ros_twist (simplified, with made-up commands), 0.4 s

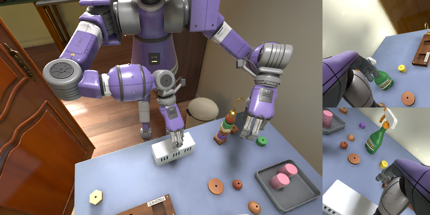R 374 61 195, -7 -4 -100, 95 30 -8, 96, tips 15 -11 123, 21 101 126, 4 105 125, -13 105 121. L 446 278 310, 13 -5 -99, -92 38 -14, 63, tips 15 -8 124, 24 -85 125, 6 -85 125, -10 -40 66. Base. Camera 717 -2 747, -65 3 -76, 7 100 -2

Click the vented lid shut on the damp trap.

right_twist: {linear: {x: 0.000, y: 0.000, z: 0.019}, angular: {x: 0.00, y: 0.00, z: 0.00}}
right_gripper: {position: 0.096}
right_thumb: {thumb_x: 0.000, thumb_y: 0.000, thumb_z: 0.000}
right_index: {index_x: 0.000, index_y: -0.002, index_z: 0.001}
right_middle: {middle_x: 0.000, middle_y: 0.000, middle_z: 0.000}
right_ring: {ring_x: 0.000, ring_y: 0.000, ring_z: 0.000}
left_twist: {linear: {x: 0.000, y: 0.000, z: 0.000}, angular: {x: 0.00, y: 0.00, z: 0.00}}
left_gripper: {position: 0.063}
left_thumb: {thumb_x: 0.000, thumb_y: 0.000, thumb_z: 0.000}
left_index: {index_x: 0.000, index_y: 0.000, index_z: 0.000}
left_middle: {middle_x: 0.000, middle_y: 0.000, middle_z: 0.000}
left_ring: {ring_x: 0.000, ring_y: 0.000, ring_z: 0.000}
cmd_vel: {linear: {x: 0.000, y: 0.000}, angular: {z: 0.000}}
